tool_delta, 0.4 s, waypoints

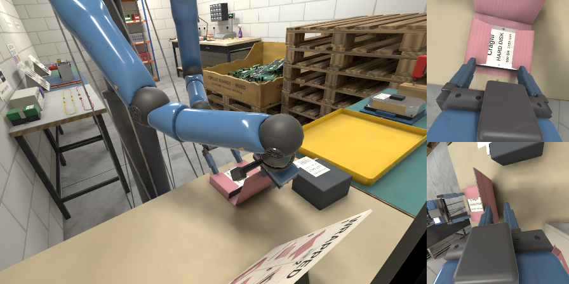R 118 379 448, 9 85 52, 50 42 -76, 27. L 8 465 636, 37 75 -56, -84 1 -54, 94. Base. Camera 504, -5 50 87, 100 9 0

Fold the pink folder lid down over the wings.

R475517541505504502534 L497499505499498499501 B500500500
